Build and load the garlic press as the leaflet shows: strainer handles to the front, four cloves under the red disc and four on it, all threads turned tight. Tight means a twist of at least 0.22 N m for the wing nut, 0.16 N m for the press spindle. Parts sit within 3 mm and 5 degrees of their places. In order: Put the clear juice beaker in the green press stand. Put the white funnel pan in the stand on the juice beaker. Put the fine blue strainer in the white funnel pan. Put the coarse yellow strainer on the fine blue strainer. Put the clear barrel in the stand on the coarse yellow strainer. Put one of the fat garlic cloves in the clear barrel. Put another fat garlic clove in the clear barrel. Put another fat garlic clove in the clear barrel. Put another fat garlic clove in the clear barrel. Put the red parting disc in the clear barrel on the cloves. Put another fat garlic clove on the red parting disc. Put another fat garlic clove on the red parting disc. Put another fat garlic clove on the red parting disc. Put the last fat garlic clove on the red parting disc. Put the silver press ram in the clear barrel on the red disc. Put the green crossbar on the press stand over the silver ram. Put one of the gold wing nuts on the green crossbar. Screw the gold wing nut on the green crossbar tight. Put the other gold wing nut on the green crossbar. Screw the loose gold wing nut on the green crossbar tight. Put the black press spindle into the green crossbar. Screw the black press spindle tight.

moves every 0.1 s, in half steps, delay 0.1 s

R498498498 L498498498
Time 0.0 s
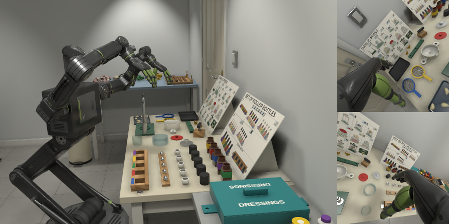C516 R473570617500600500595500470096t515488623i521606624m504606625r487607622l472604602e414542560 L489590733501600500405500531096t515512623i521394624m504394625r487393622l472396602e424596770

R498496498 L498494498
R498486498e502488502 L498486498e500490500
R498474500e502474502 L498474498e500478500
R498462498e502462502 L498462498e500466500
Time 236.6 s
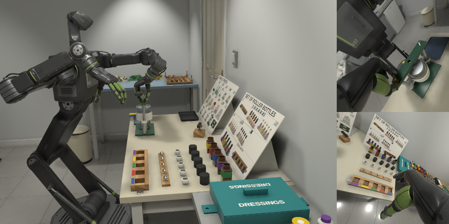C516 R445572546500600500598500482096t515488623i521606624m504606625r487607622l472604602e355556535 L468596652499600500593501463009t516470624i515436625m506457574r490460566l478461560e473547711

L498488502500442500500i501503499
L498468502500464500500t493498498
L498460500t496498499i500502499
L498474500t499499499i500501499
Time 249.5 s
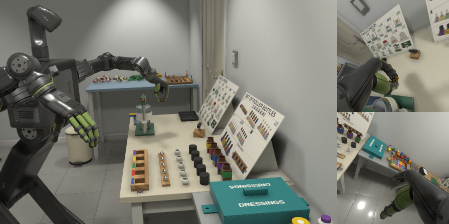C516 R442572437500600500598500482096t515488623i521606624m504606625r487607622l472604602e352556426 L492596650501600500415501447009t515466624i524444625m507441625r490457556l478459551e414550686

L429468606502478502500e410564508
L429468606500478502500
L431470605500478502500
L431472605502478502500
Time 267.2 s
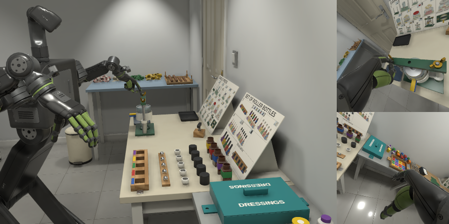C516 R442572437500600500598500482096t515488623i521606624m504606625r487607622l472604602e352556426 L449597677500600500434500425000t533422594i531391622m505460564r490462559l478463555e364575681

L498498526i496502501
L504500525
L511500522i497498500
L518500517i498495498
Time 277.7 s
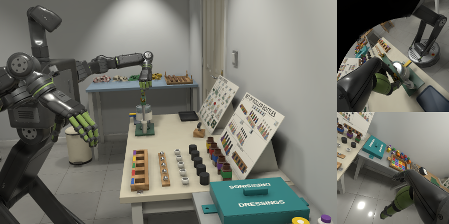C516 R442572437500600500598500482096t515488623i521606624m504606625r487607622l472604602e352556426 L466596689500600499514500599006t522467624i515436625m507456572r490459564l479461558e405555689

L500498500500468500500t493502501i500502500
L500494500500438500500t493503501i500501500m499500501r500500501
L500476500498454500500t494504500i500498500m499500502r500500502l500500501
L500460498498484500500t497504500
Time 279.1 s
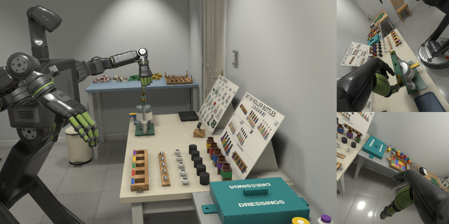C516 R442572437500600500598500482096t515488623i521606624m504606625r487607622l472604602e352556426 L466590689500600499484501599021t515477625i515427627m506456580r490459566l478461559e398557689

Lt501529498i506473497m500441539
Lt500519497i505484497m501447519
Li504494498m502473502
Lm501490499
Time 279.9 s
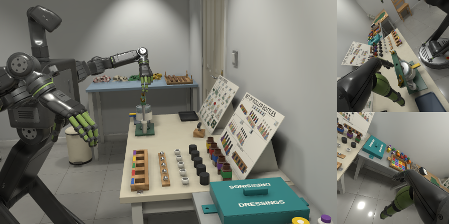C516 R442572437500600500598500482096t515488623i521606624m504606625r487607622l472604602e352556426 L468589689500600499482501598089t515506624i524403626m506401625r490459566l478461559e399556689

L586506454502468500500i500509499m500512500
L606530441500458500500t500495500i500512500m500512500
L615538439500454500500t500500498i500513500m500512500
L615540439502454498500t500499498i500513500m500512500
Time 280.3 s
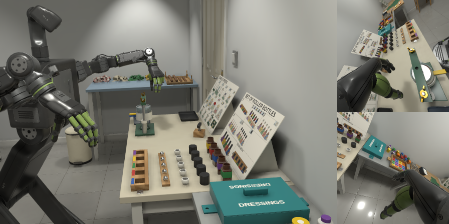C516 R442572437500600500598500482096t515488623i521606624m504606625r487607622l472604602e352556426 L486591678500600499458500591063t515494626i524417625m506416625r490459566l478461559e406553688

L615540439502454498500t500493499i500512500m500512500
L613538436500454498500t500489500i500505500m500505500
Re500500498 L615538439501454496500t500489500i500504500m500505500e573482471
L615538439503454496500t500488500
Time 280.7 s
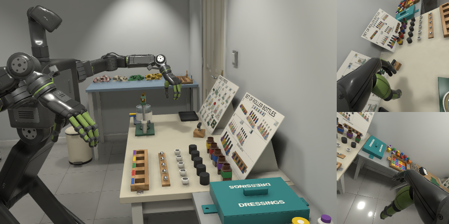C516 R442572437500600500598500482096t515488623i521606624m504606625r487607622l472604602e352556426 L511599664499600499430500571044t515487624i524429625m506428625r490459566l478461559e420551685

L615536439503452496500t500499500i500501500m500502500
L610542440500454498500t500495499i500504499m500504499r500500499l501500499
L608542442500456498500t500499500i500501500m500501500r500501500l501500500
L584544454502466498500t500493499i500502500m500503499r500500499e577500433
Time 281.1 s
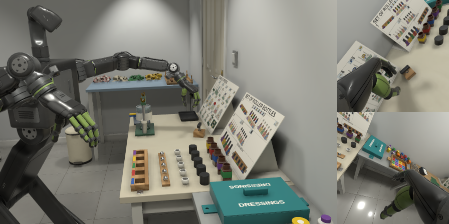C516 R442572437500600500598500482096t515488623i521606624m504606625r487607622l472604602e352556426 L536608651499600499410499543034t515480624i524432625m506432625r490459565l479461559e439548674

L546548475503480496500t500496500i500499500m500499500r500500501l500500501
L517538493t500496500i500501500m500501500r500499500
Lt500500501i500499500m500498500r500500501
Lm500499500
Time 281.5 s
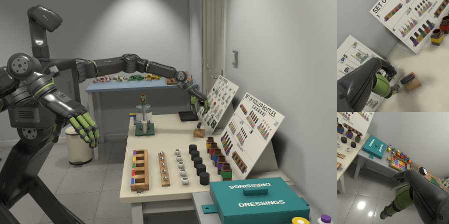C516 R442572437500600500598500482096t515488623i521606624m504606625r487607622l472604602e352556426 L546617646500600500405500531028t515475624i524432625m506432625r490459566l479461560e450550664

L500498502
hold
hold
L493514481
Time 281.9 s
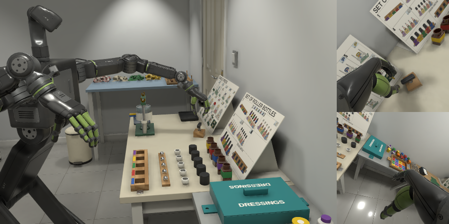C516 R442572437500600500598500482096t515488623i521606624m504606625r487607622l472604602e352556426 L546617646500600500405500531030t515476625i524431625m506431625r490460566l479461560e450550664

L489530464
L491540468
L495542483500498500500
L495542493
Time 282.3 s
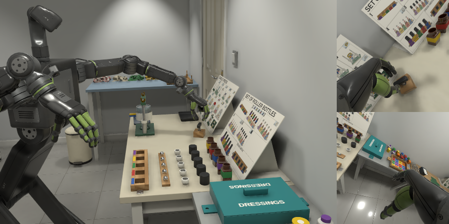C516 R442572437500600500598500482096t515488623i521606624m504606625r487607622l472604602e352556426 L544624640500600500405500531030t515476625i524431625m506431625r490460566l479461560e451551663

L498536500t500493499i500504500m500504500
L498520502
L498506502i500504500m500504500
Lt500496500i500504500m500504500
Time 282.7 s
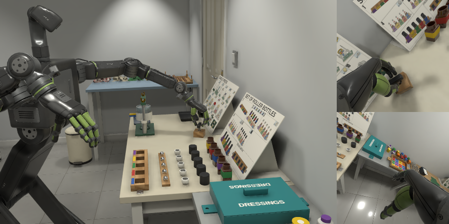C516 R442572437500600500598500482096t515488623i521606624m504606625r487607622l472604602e352556426 L544631640500600500405500530021t515471624i524434625m506434625r490460566l479461560e452555662

Li500504500m500504500
Lt500497500i500504500m500504500
Lt500497500i500504500m500504500
Lt500501500i500504500m500504500
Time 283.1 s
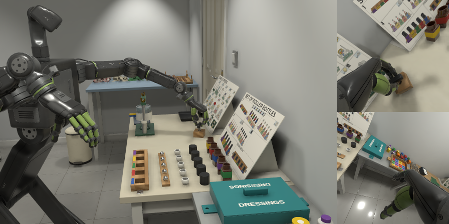C516 R442572437500600500598500482096t515488623i521606624m504606625r487607622l472604602e352556426 L544631640500600500405500530014t515468624i524439625m506439625r490460566l479461560e452555662

Lt500497499i499501499m500501499
Lt501490497i499503499m500503498r500500498l500499498
Lt502482494i499505498m500505497r500500497l501500497
Li499507497m500506497l501500497
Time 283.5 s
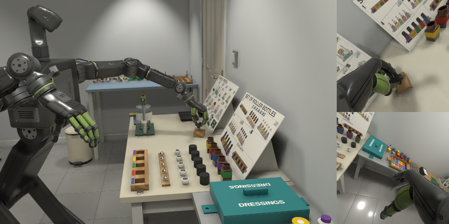C516 R442572437500600500598500482096t515488623i521606624m504606625r487607622l472604602e352556426 L544631640500600500405500530013t515467624i524440625m506440625r490460565l479461559e452555662

Li499508497m499507497r500500497l501500497
Lm499508497r500500497
Lr500500497l500500498
L496498501t501485495r500500497l500500498
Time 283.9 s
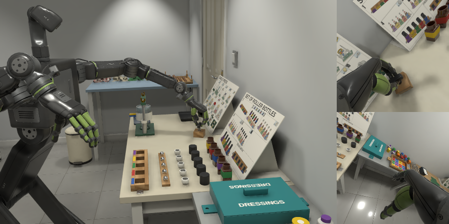C516 R442572437500600500598500482096t515488623i521606624m504606625r487607622l472604602e352556426 L544631640500600500405500530011t515466624i524440625m506440625r490460562l479461555e452555662

hold
L496496501m500507497r500499497l500499498
hold
hold
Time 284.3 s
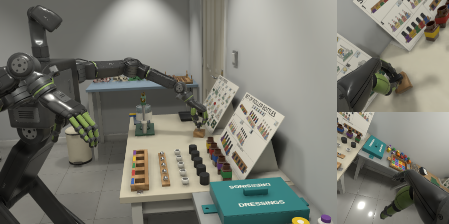C516 R442572437500600500598500482096t515488623i521606624m504606625r487607622l472604602e352556426 L544631640500600500405500530011t515466624i524440625m506440625r490459558l479460553e452555662

Lr499499498l500499499
L498482500
L498454500
L492424501e486456514
L481402505500498500500r500498499l500499499
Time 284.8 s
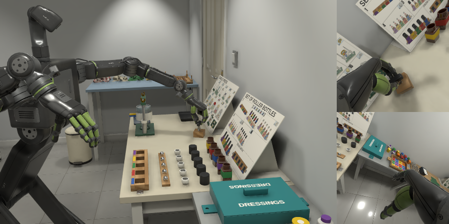C516 R442572437500600500598500482096t515488623i521606624m504606625r487607622l472604602e352556426 L544627640500600500405500530011t515466624i524440625m506440625r490458556l478459552e451553663

L458398512498494502500
L428410523498490502500e426474561
L406424534500488502500
L390438542500486502500
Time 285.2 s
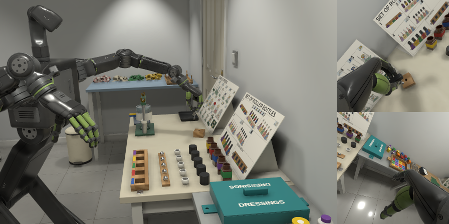C516 R442572437500600500598500482096t515488623i521606624m504606625r487607622l472604602e352556426 L535607643500600500403500526011t515466624i524440625m506440625r490457556l478458551e440544673

L386446543498484502500
L384450541498484502500
L384450541500484502500
L384450543500484502500
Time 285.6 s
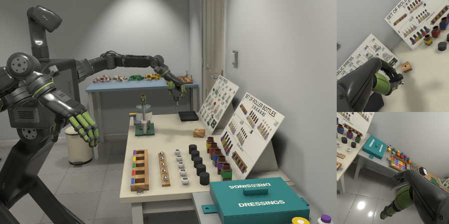C516 R442572437500600500598500482096t515488623i521606624m504606625r487607622l472604602e352556426 L511594653501600500401501514011t515466624i524440625m506440625r490457556l478458551e416549686

L384448543500484502500
L386448543499484504500e417568501
L388450544499486504500
L390454542500486502500
